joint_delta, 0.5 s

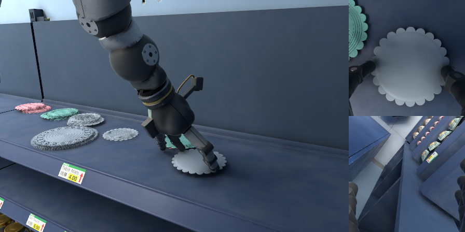R joints 159 -1 -115 85 -76 71 78, 411 37 1379, 0 0 -100, 0 100 0, 126, tips 0 -75 145, 23 74 147, 0 74 147, -23 74 147. L joints 157 -12 119 142 41 2 -107, 404 461 1175, 49 19 -85, 34 -94 -1, 84, tips 0 54 145, 23 -85 142, 0 -48 146, -23 -89 140. Torso joints 797. Camera 239 -9 1406, 24 93 -29, 97 -26 -1

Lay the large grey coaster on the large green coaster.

R497501502502501497503500 L463556395387555575517484t500475499i500505502m500536494r500501501 T501
